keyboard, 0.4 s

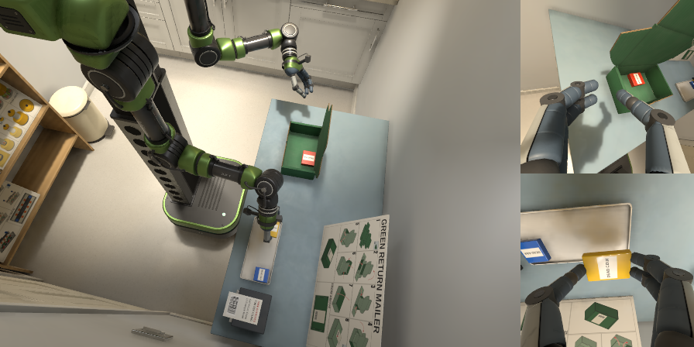R 49 1114 291, 14 99 -3, 21 0 98, 61, tips 0 -38 145, 12 39 146, -12 39 147. L 195 1055 840, 50 60 -62, -53 -35 -77, 26, tips 0 22 146, 12 -21 147, -12 -21 147. Base. Camera 2105, 1 91 41, 100 -1 0

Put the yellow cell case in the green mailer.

R> r4 w1 x15
